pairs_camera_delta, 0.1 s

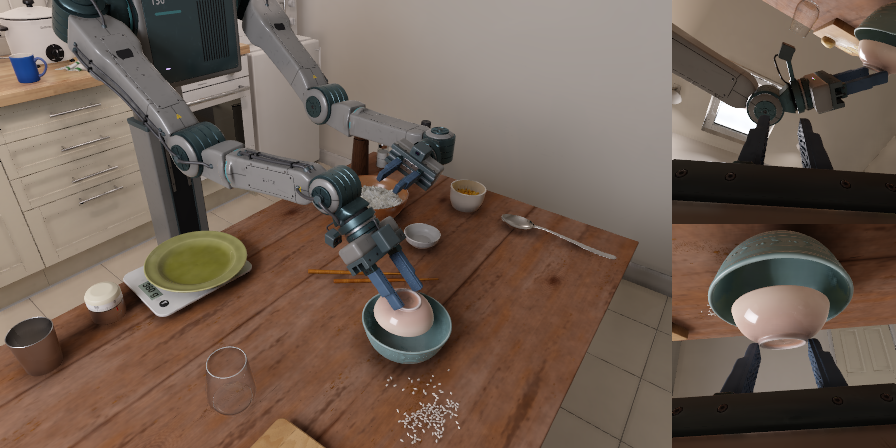R 116 115 762, 56 83 -2, 63 -41 66, 50. L 107 -84 890, -60 44 -67, 75 61 -26, 30. Camera 631, 2 -84 -55

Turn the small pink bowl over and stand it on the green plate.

R: position x=+0 y=-10 z=-5 rotation rx=+0.1 ry=+0.0 rz=+0.0 grip=-6 | L: position x=+0 y=+0 z=+0
